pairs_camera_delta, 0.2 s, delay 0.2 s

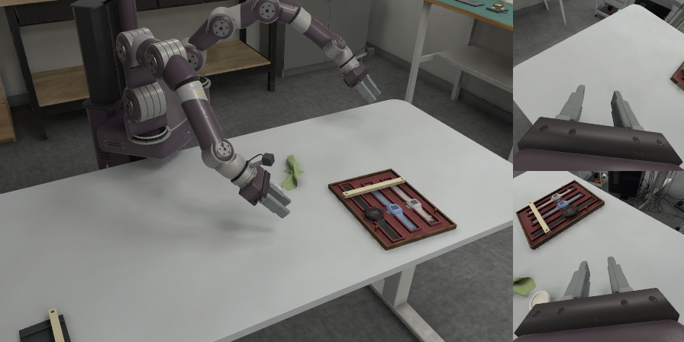R 70 92 1276, 74 61 30, -12 55 -83, 35. L 414 -265 1752, 64 76 11, -45 49 -75, 50. Base. Camera 869, 1 -83 -56

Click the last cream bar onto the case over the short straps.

R: position x=-88 y=+30 z=-47 rotation rx=-0.1 ry=+7.7 rz=+5.9 | L: position x=+0 y=+0 z=+0 rotation rx=+0.0 ry=+0.0 rz=-0.1
